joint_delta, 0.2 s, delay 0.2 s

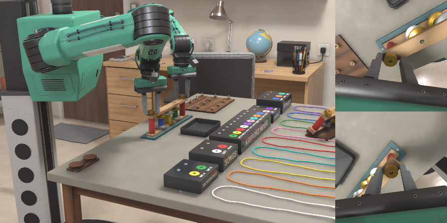R joints 104 20 -111 128 -89 69 166, 351 -31 103, 0 0 -100, -87 -49 0, 36. L joints 96 52 -105 126 88 -80 -166, 436 213 104, 0 0 -100, -86 -51 0, 36. Torso joints 588. Base. Camera 653 -1669 569, -14 95 -27, 99 14 -2

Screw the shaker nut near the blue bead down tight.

R489505505499495505111500 L492502504500494499830500 T502 B500500500
